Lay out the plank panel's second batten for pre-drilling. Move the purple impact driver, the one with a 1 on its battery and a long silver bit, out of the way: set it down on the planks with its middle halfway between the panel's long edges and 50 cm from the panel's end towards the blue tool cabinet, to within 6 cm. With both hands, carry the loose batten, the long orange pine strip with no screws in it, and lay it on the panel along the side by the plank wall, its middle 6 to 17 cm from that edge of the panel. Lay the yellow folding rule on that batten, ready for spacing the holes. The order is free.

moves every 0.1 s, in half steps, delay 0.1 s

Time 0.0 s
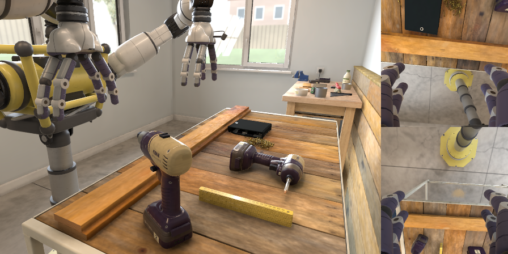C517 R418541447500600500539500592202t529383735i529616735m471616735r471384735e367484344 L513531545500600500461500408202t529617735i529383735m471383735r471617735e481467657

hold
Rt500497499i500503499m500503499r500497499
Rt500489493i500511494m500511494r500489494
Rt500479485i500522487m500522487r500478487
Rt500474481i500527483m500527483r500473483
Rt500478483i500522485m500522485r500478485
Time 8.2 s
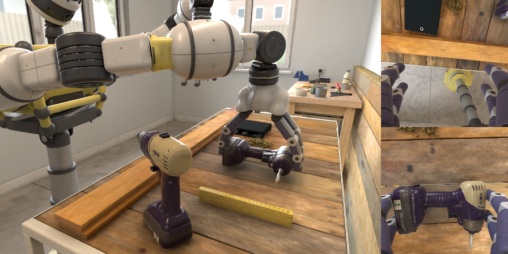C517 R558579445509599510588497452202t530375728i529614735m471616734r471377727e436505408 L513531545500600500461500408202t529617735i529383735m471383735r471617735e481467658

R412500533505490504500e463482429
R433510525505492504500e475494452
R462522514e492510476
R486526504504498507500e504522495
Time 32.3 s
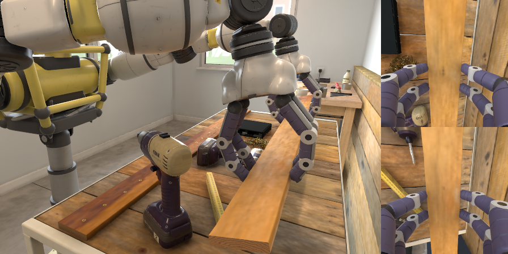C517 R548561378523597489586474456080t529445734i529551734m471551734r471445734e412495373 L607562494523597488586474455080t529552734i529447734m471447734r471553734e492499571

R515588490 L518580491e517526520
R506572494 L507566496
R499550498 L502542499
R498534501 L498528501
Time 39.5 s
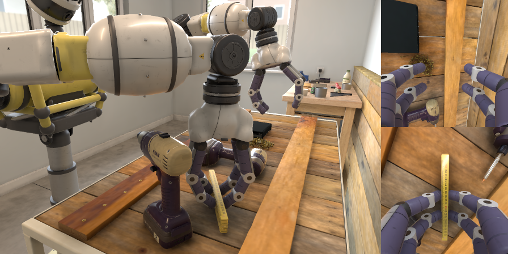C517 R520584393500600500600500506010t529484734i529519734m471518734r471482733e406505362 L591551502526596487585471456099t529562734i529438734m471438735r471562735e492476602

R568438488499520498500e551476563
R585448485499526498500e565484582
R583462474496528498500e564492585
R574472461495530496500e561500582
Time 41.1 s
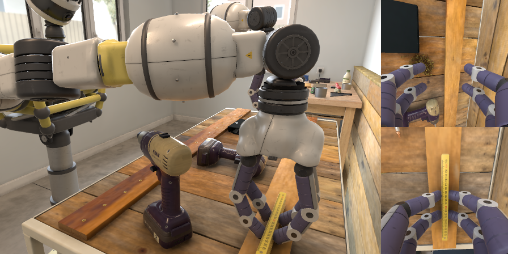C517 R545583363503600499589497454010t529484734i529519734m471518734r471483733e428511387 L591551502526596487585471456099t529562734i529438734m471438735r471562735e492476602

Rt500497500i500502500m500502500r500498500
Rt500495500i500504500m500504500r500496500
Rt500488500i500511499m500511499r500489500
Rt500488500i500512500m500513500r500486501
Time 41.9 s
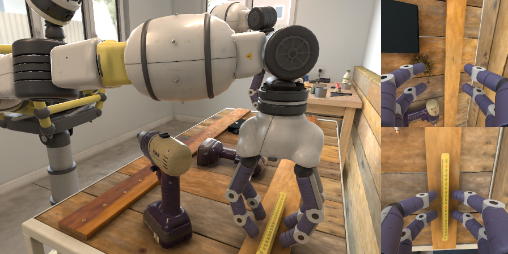C517 R545584363503600499589497454037t529469734i529532734m471532734r471469735e427511387 L591551502526596487585471456099t529562734i529438734m471438735r471562735e492476602

hold
R501484502m500499501
R501466502
R497442507
R490426514
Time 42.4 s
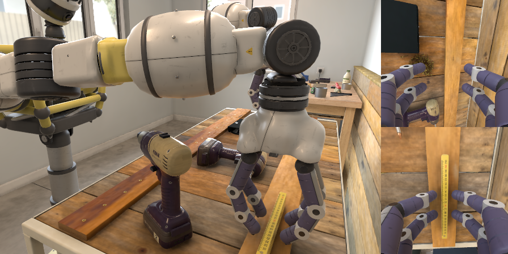C517 R545580363503600499589497454037t529469734i529531734m471531735r471469735e428510388 L591551502526596487585471456099t529562734i529438734m471438735r471562735e492476602

R475420528
R461422543e450442451
R448428553e441442443
R443432564e442450449
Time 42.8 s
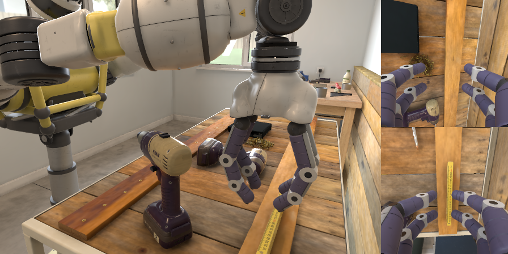C517 R541564368504600498589496454037t529469734i529531734m471531735r471469735e422500383 L591551502526596487585471456099t529562734i529438734m471438735r471562735e492476602

R441440565e451460460
R443442564e459462472
R440442563e462466477
R439440564e465466482
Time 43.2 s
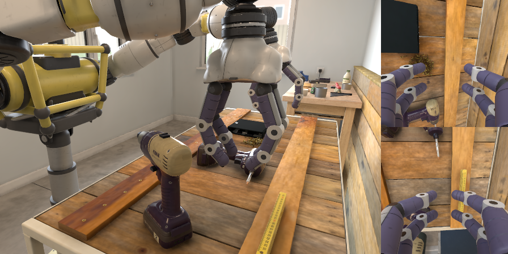C517 R529551382505600496589494454037t529469734i529531734m471531735r471469735e409490372 L591551502526596486585471456099t529562734i529438734m471438735r471562735e492476602

R438442562e466468483
R435444559e467470485
R427448553e461474479
R420454545e457476477
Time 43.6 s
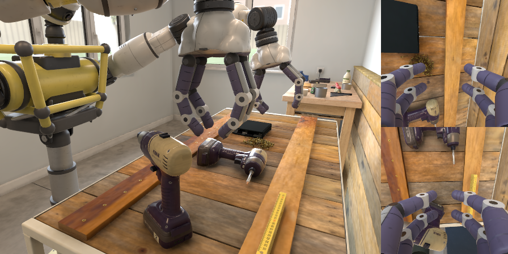C517 R515538395505600497589494454037t529469734i529531734m471531735r471469735e400482367 L591551502526596486585471456099t529562734i529438734m471438735r471562735e492476602

R412458536e449478471
R406464528e444484467
R401474515e437492459
R398484502e432500455
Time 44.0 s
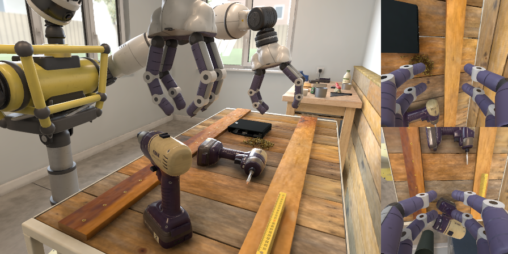C517 R497529403506600497589493454037t529469734i529531734m471531735r471469735e388476360 L591551502526596486585471456099t529562734i529438734m471438735r471562735e492476602

R398494488e430508452
R399502478e427514451
R398510469e424522450
R402514464e422526454
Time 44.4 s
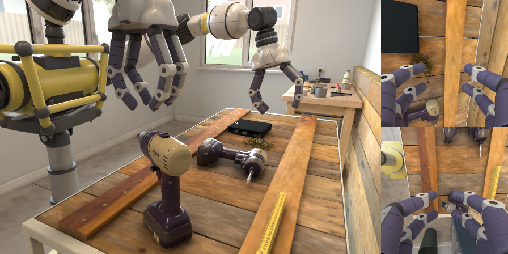C517 R475527401506600497589493454037t529469734i529531734m471531735r471469735e371477349 L591551502526596486585471456099t529562734i529438734m471438735r471562735e492476603

R406516462e421528457
R406516462e424530460
R407514464e427530466
R417512469e435528472
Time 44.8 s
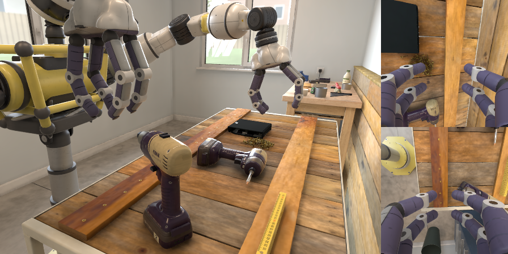C517 R455530394506600498589494454037t529469734i529531734m471531735r471469735e352483339 L591551502526596486585471456099t529562734i529438734m471438735r471562735e492476603

R439508477e452520480
R459502483e470510490
R478498490
hold
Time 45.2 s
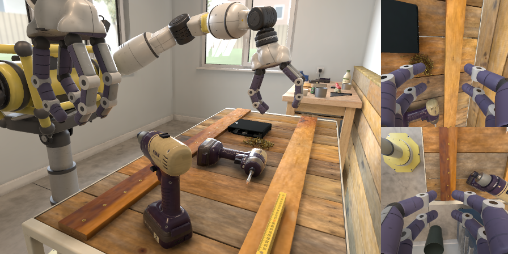C517 R441531389506600499589494454037t529469734i529531734m471531735r471469735e340488335 L591551502526596486585471456099t529562734i529438734m471438735r471562735e492476602

hold
R503502501
hold
hold
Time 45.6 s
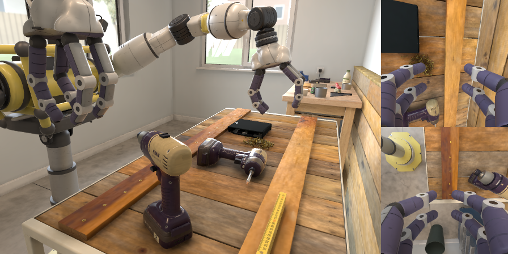C517 R440531388504600499589496454037t529469734i529531734m471531735r471469735e340488335 L591551502526596487585471456099t529562734i529438734m471438735r471562735e492476602

hold
hold
hold
hold
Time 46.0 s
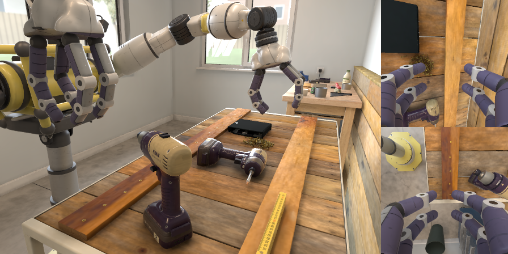C517 R440531388503600499589496454037t529469734i529531734m471531735r471469735e340488335 L591551502526596487585471456099t529562734i529438734m471438735r471562735e492476602

hold
hold
hold
hold
